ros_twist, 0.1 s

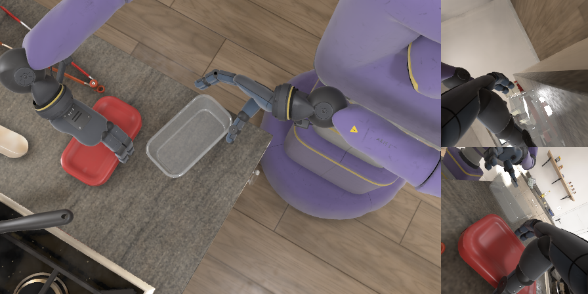R 501 -475 938, 21 9 -97, -2 100 8, 83, tips 17 -20 100, 26 98 103, 7 98 103. L 348 -315 965, 79 -52 -32, 55 84 0, 83, tips 17 20 100, 26 -98 104, 7 -98 104. Camera 563 -186 1799, -19 -10 -98, -51 86 1

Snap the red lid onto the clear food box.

right_twist: {linear: {x: -0.001, y: 0.001, z: -0.018}, angular: {x: 0.00, y: 0.00, z: 0.00}}
right_gripper: {position: 0.083}
right_thumb: {thumb_x: 0.000, thumb_y: -0.026, thumb_z: -0.014}
right_index: {index_x: 0.000, index_y: -0.013, index_z: 0.003}
right_middle: {middle_x: 0.000, middle_y: 0.000, middle_z: 0.000}
left_twist: {linear: {x: 0.032, y: -0.006, z: -0.067}, angular: {x: 0.00, y: 0.00, z: 0.00}}
left_gripper: {position: 0.083}
left_thumb: {thumb_x: 0.000, thumb_y: -0.022, thumb_z: 0.015}
left_index: {index_x: 0.000, index_y: 0.031, index_z: 0.001}
left_middle: {middle_x: 0.000, middle_y: 0.031, middle_z: 0.001}
